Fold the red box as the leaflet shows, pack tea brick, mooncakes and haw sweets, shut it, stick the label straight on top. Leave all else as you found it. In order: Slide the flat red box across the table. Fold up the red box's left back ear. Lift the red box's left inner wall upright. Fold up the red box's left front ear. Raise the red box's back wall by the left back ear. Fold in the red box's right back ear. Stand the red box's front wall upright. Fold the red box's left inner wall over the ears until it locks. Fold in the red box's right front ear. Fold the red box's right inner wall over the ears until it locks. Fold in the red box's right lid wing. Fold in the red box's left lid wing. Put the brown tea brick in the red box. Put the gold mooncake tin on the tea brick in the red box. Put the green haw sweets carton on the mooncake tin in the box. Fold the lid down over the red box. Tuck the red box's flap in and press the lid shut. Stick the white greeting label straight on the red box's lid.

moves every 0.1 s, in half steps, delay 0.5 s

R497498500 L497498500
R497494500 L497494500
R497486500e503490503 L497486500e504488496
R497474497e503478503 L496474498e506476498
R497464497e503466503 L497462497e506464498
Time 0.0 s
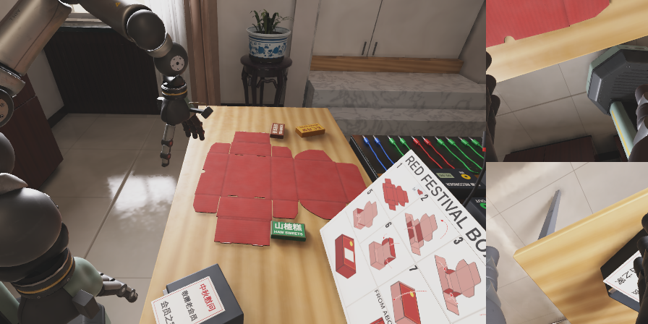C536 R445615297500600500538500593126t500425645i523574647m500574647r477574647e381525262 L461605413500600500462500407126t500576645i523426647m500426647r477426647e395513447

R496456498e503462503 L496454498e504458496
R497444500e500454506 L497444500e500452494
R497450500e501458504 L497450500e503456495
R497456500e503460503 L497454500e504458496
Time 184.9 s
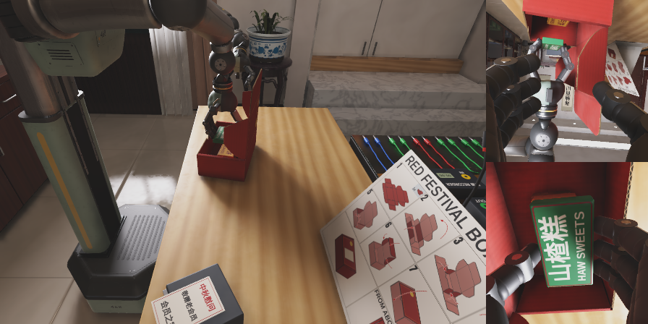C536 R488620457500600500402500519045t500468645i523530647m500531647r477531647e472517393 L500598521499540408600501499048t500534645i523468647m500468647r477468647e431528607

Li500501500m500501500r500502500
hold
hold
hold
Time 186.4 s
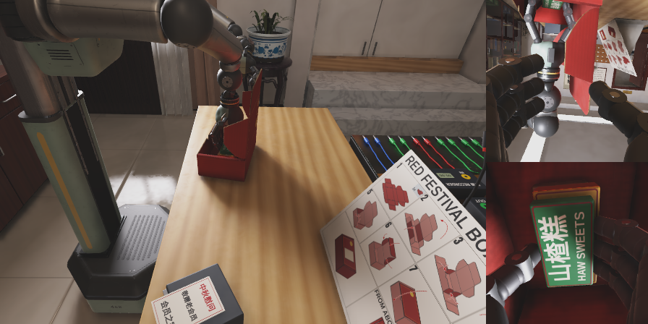C536 R491632460500600500402500518045t500468645i523530646m500530646r477531647e473525398 L503596523499531405600500498041t500530645i523471647m500471647r477471647e432532606

Rt500499500i500501500m500501500r500501500
hold
Rt500499500i500501500r500501500
Rt500499500i500501500m500501500r500501500
Rt500498500i500502500m500502500r500502500
Rt500495500i500506500m500506500r500505500
Rt500494500i500507500m500507500r500506500
Rm500505500
Rt500497500i500503500
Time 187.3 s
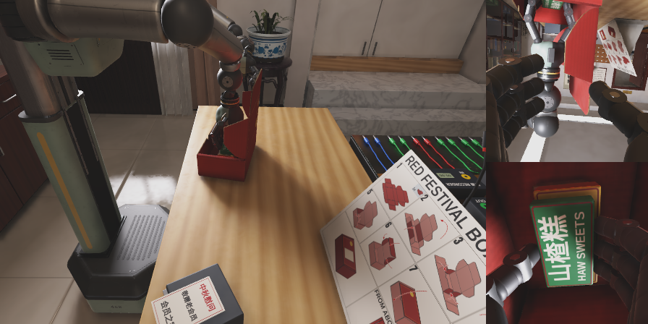C536 R492632460500600500402500519049t500465645i523532646m500532646r477532646e473525398 L503596523499531405600500498041t500530645i523471647m500471647r477471647e432532606

Ri500501500
hold
R495476497
R490440495
R476424482
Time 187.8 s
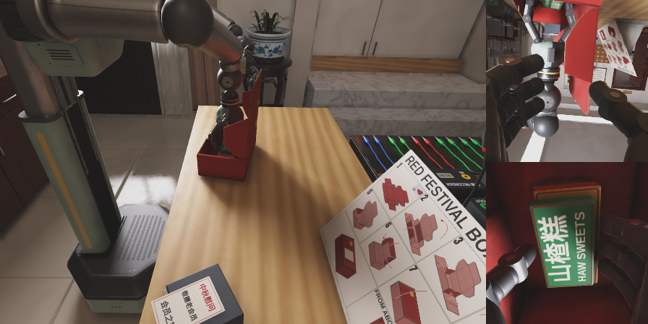C536 R492632460500600500402500519060t500460645i523538646m500538646r477538646e473525398 L503596523498531405600500498041t500530645i523471647m500471647r477471647e432532606

R456432459
R441450440
R432468426t500501500
R436476418506502500500t500502500i500499500m500499500r500499500e458482404
R443478412514502498500t500506499i500497500m500497500r500497500
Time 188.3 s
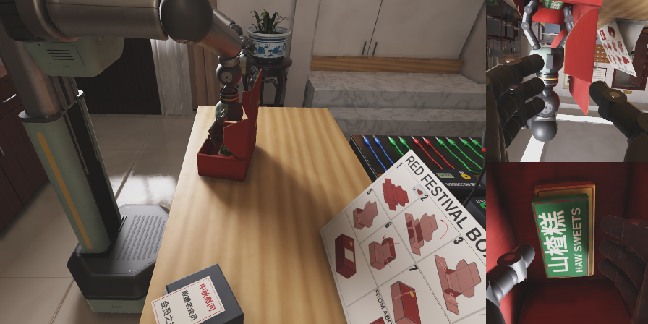C536 R491626460500600500402500518061t500460645i523539646m500538646r477538646e473521396 L503597523498531405600500498041t500530645i523471647m500471647r477471647e432532606

R454476412523502496500t500503500e409496361
R465476416527504495500t500503500i500498500m500498500r500498500e386506356
R474476422532504493500t500501500e362520363
R478478424532504493500t500502500i500496500m500497500r500497500e347528382
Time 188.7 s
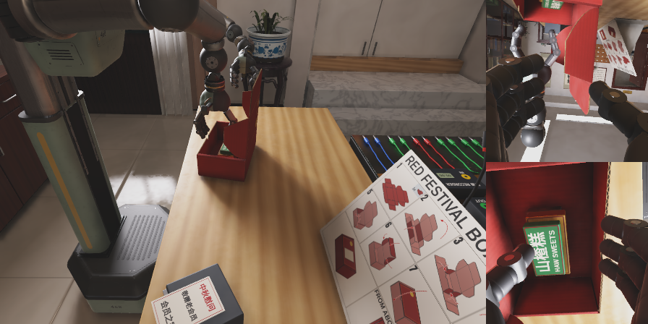C536 R479615448500600500402500519061t500460645i523539646m500538646r477538646e468515382 L503596523498531405600500498041t500530645i523471647m500471647r477471647e432532606

R476478422533504492500t500503500i500498500m500498500r500498500e328538399
R475476423533504492500t500502500
R474476422533504492500t500504500i500496500m500496500r500496500
R475478418536504492500t500502500i500499500m500499500r500499500
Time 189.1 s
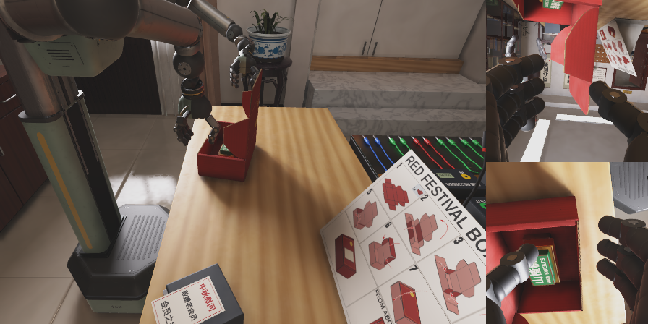C536 R469610430504599516402501521055t500463645i523536646m500536646r477536646e448514352 L503596522498531405600500498041t500530645i523471647m500471647r477471647e432532606

R488480426540506491500t500501500
R504480435546506489500t500503500i500498500m500498500r500497500
R529484458551508485500t500502500i500499500m500499500r500499500e439524506
R558490484555510484500t500505499i500497500m500497500r500497500e491512502
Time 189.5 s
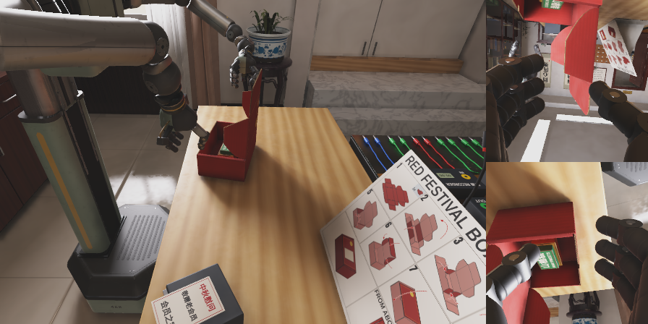C536 R464605415510591539403501524051t500465645i523534646m500534646r477534647e411522330 L503596522499531405600500498041t500530645i523471647m500471647r477471647e432532606

R571494499556508482500t500501500i500498500m500498500e530496498
R569496503551508482500t500502500i500499500m500499500r500499500e556482493
R549498502539508487500t500505499i500497499m500497499r500497499
R521498503520504493500t500499500i500498500m500498500r500499500
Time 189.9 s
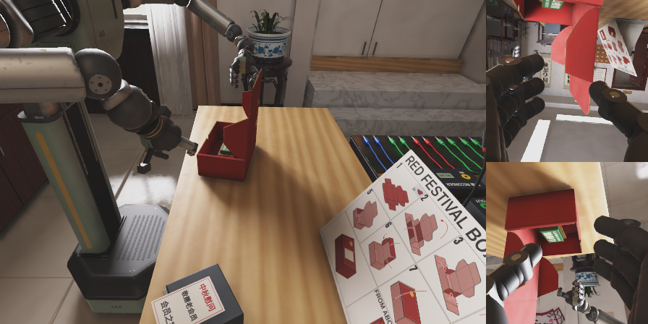C536 R462600399519574564404500528048t500467645i523533646m500533647r477533647e379532328 L503596522499531405600500499041t500530645i523471647m500471647r477471647e432532606

Rt500499500r500499500
hold
hold
hold
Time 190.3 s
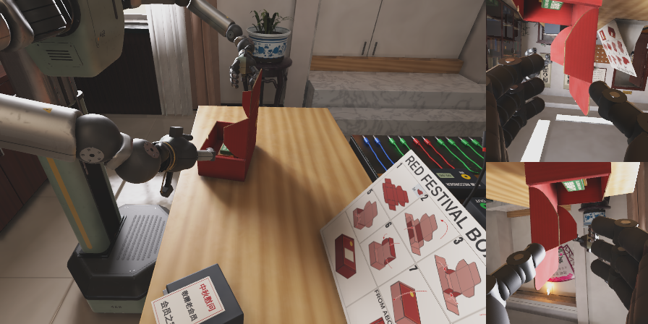C536 R476598397531540586406500534043t500470645i523530646m500530647r477530647e382532327 L504597522499531405600500499041t500530645i523471647m500471647r477471647e432532606

hold
hold
R499498501
hold
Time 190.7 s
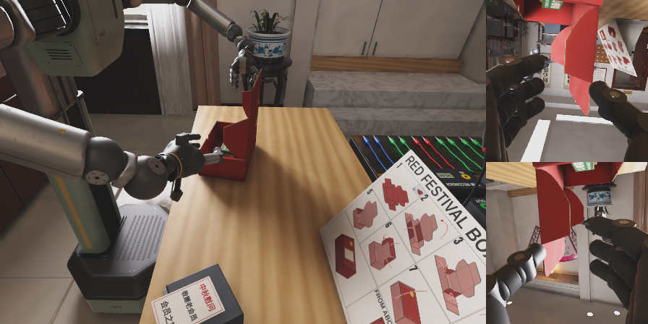C536 R479598398534531589407500536040t500471645i523529646m500529646r477529646e386531327 L503596522498531405600500498041t500530645i523471647m500471647r477471647e432532606

hold
R533500522509502498500 L522500467490498501500
R567502545519504497500e606490508 L545502433481496503500
R583504555521502497500 L559506419480496504500
R580504554523502496500e609526524 L557504420479496503500
R563498556520502496500e578544525 L542500423480498502500
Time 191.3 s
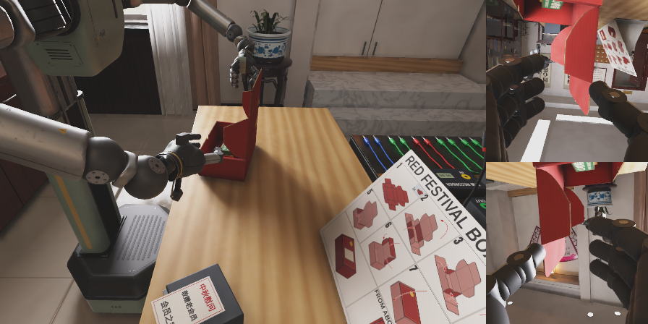C536 R479598398534531589407500536040t500470645i523529646m500529646r477529646e386531327 L503596522498531405600500498041t500530645i523471647m500471647r477471647e432532606

R549500564519500497500 L520498429483500502500i500501500m500501500
R522496564511492498500r500499500 L495494437490508501500
R502492560504484499500t500501500i500499500m500498500 L478494445496516501500t500498500i500502500m500502500r500502500
R497494554501478499500t500502500m500499500 L477494453500522500500t500497500r500501500
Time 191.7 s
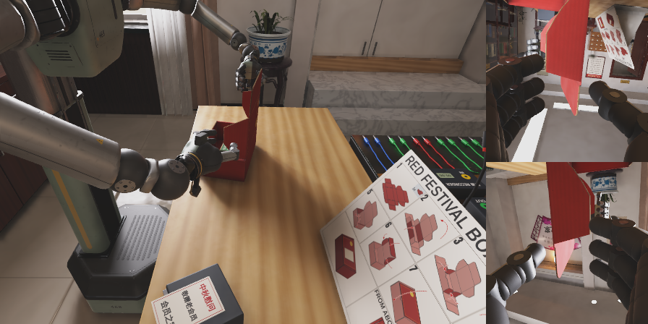C536 R492599405536521591407498537040t500470645i523528646m500528646r477529646e404530329 L512597511500521402600502500041t500530645i523471647m500471647r477471647e440541599

R500496548501474499500t500507499i500496500m500497500r500497500 L483496456500526500500t500492498i500503499m500503499r500504499
R507498544501470499500t500516495i500492498m500492498r500492498 L490498455499530499500t500485496i500507499m500506499r500507499
R506498537499470496500t500518494i500490498m500491498r500490498 L491500463497530497500t500485495i500508498m500507498r500508498
R488504526494482484500t500519493i500489497m500489497r500489497 L480504480500520484500t500485495i500509498m500508499r500509498
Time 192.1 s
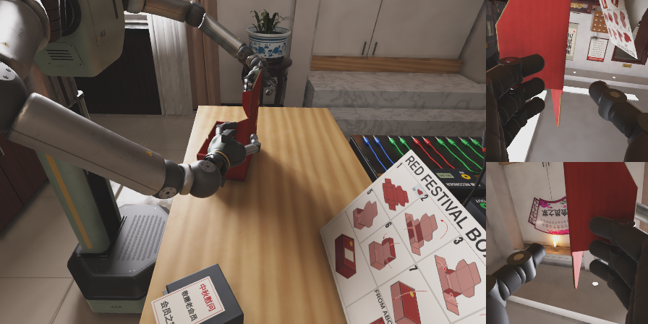C536 R502598418533510594406495534040t500470645i523528646m500528646r477529646e419537334 L517597495497509400600504497040t500530645i523471647m500472647r477471647e447550589

R468508515490494471500t500507498i500495499m500494499r500495499 L465508499500506470500t500495499i500503500m500504500r500503500
R455510510489500467500t500503501i500497500m500494499r500497500 L457510509498500464500t500500501i500501501m500505500r500501501
R457514509488502465500t500498502i500500501m500497500r500498500 L457514512497500463500i500500501r500501501
R464516508488502465500t500497503i500501502m500499501r500499501e471498483 L464516508499498463500t500501502
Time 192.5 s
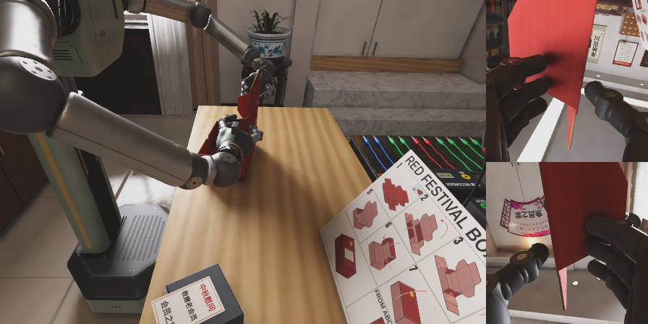C536 R503598428515508599401496515031t500476644i523525646m500525646r477526646e429540339 L513596485478508403597504478030t500524644i523475646m500476646r477475646e455550579

R468520507486502467500r500500501 L468518507499496463500t500501501m500502500r500501500
R468522507485504465500t500497502i500502501m500501501r500501501 L468520507501498462500t500501501i500499500m500501500r500499500
R470520505484506466500t500498501m500502501e472498487 L471520507504498462500t500502501m500500501
R474522504481506469500t500498500i500502500m500500501r500502501e468500485 L475520508506496465500m500499501
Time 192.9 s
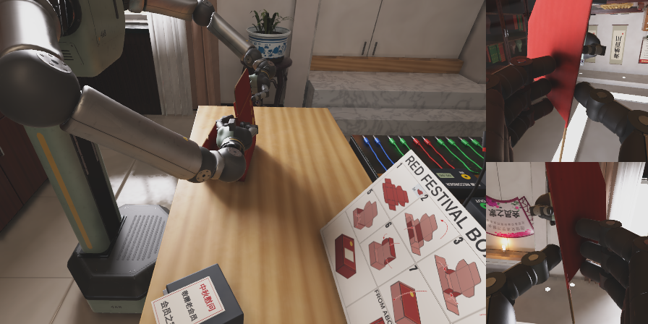C536 R498599432508512599401514506015t500486640i523517644m500520645r477519645e431537340 L507598483471513405594486470020t500516642i523481645m500478646r477480645e457546579

R477522501476504470500t500498500 L478518509509494465500i500499501r500499501
R479520500476506470500 L478518509511494464500t500501500
R479514494478506472500m500500499e467498487 L480516507513498467500e482482522
R479502465485504484500t500501500m500500499 L488510505521506479500i500500499r500501500e495480507
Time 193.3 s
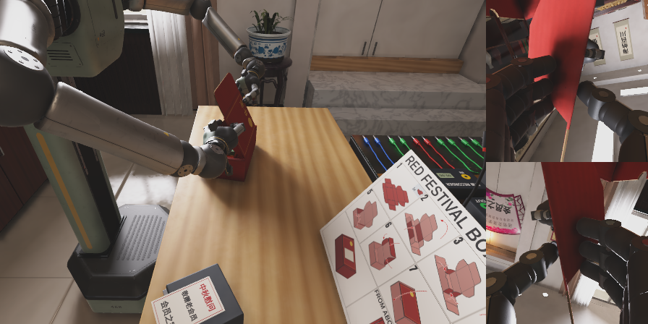C536 R490603433513519597408540505018t500483643i523518646m500519646r477519645e425535336 L500602485477519405587460471021t500518644i523481646m500480646r477481646e454541585

R484488434t500501500m500501500 L497504503527514492500r500500499e515470487
R497488430500504506500t500499500i500501500m500502501r500500499 L501502499531518496500t500499500m500499500
R509496441500508516500t500497501i500502501m500503501r500502500 L501502499533518498500
R524502460500512524500t500493500i500506500m500506500r500506500 L504500499533520498500t500499500i500499500m500499500r500499500e535460455
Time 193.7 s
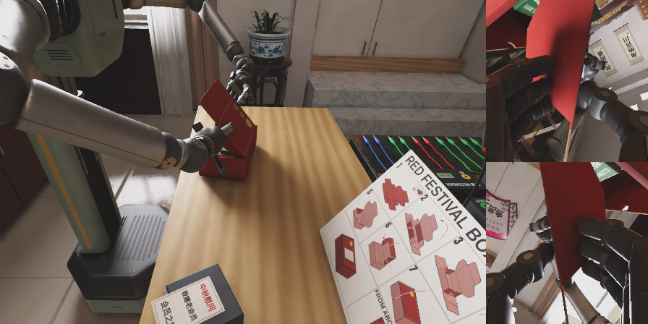C536 R485608434522530593420560500023t500479644i523520646m500520647r477521646e418534333 L495606486487530405574439471024t500521645i523480646m500478647r477479646e451534590

R531506478501512526500t500493501i500507501m500506500r500506501 L503504500530518498500t500502500i500497500m500497500r500498500
R522504491500508518500i500505500 L501502499517510498500m500497500r500498500
R506502498t500496500i500503500r500502500 L500500500507504499500t500502499
L499500501
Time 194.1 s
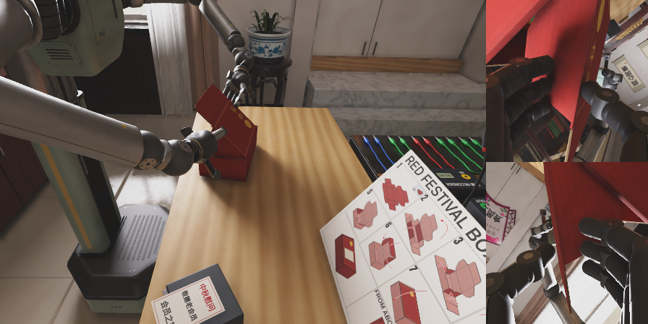C536 R482607423527534590424565498023t500480644i523520646m500520646r477521646e408532330 L494608487483547414564439454026t500522645i523480646m500478647r477478646e452528589

hold
Rt500499500 Lr500501500
hold
hold
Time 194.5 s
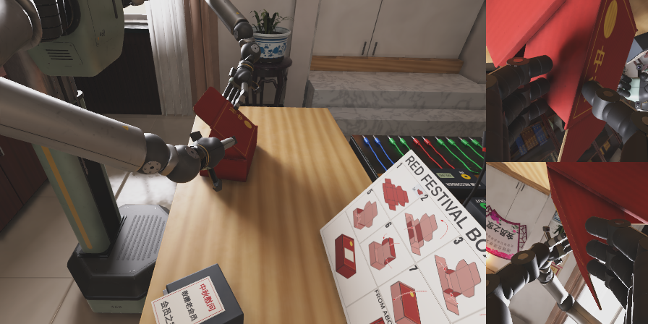C536 R488608416528538588414551505035t500474645i523526647m500526647r477527647e408532330 L494609487475563427556448436030t500524645i523478646m500476647r477475646e458520582

R515504492501506513500t500499500i500501500m500501500r500501500 L497500500513506499500m500499499r500500501
R531508483501514526500 L500502500526514499500t500502501i500498501m500498500r500498501
R537510478501516531500i500501500 L500502500531516496500t500503501i500497501r500497501e529468442
R538512480499516533500t500498500i500502500m500502500r500502500 L497502500534514496500t500504501i500496501m500498500r500496500
R547518493491512535500 L493498501536510498500t500504500r500497500e523468442
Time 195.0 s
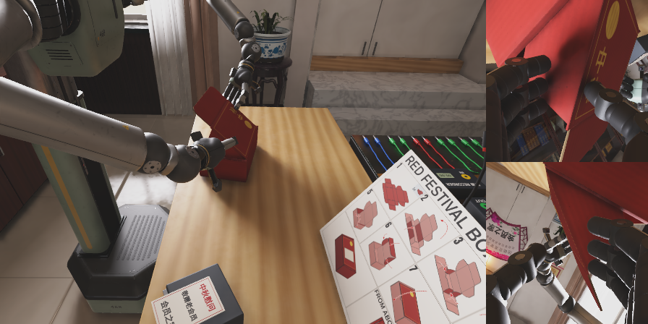C536 R488608416528539588414551505038t500471645i523527647m500527647r477527646e408532330 L494609487474564428556449435033t500526644i523477646m500475647r477475646e458519581

R559524506481508538500m500502500 L491496502536506498500t500504500r500499500
R571530517472506544500t500498500i500502500m500502500r500502500 L493498504536506498500t500504500i500497500m500498500r500499500
R575534522469504546500t500498500 L493498504536506498500t500504500i500497500m500498500r500499500
R578534527467502548500i500502500m500502500 L491498502537506497500t500504500i500497500m500497500r500498500
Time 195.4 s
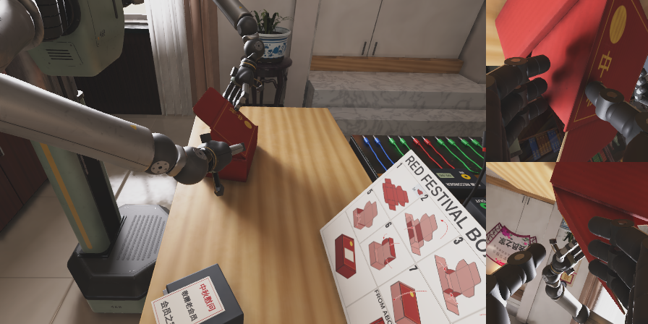C536 R493610413528542586408537512039t500471645i523528647m500528647r477528646e411532330 L495609488470574440550459424036t500527645i523476646m500473647r477474646e462514573

R567536537469502541500e631482609 L491500502537504497500t500504500i500497500m500497500r500498500
R546536561476500530500e607496606 L489500499535500501500t500504500i500497500m500497500r500497500e513488419
R526538581482498519500 L487502498534498502500i500497500m500497500r500497500
R518542593484496515500 L485504495532496503500t500504501i500496500m500496500r500496500
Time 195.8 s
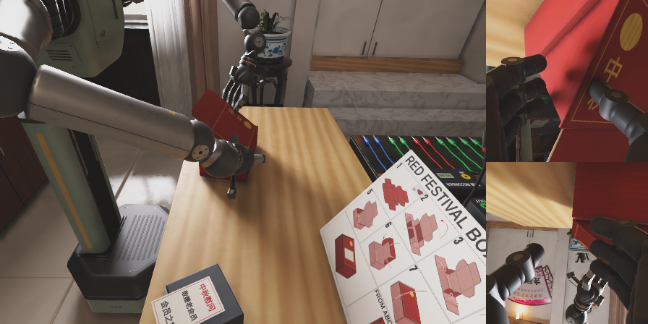C536 R506616412519559578402510517043t500469645i523529647m500530647r477530646e427531336 L494609488469588463545480413041t500531645i523473647m500472647r477471646e466506561

R519542590485496513500 L483504493532492503500e509512420
R513538582488498511500 L483506493531492505500t500506501i500495500m500495500r500495500
R507532574491498508500 L485508492528490505500t500504500i500497500m500497500r500497500
R499522559 L481508485520482501500t500507500i500495500m500495500r500495500
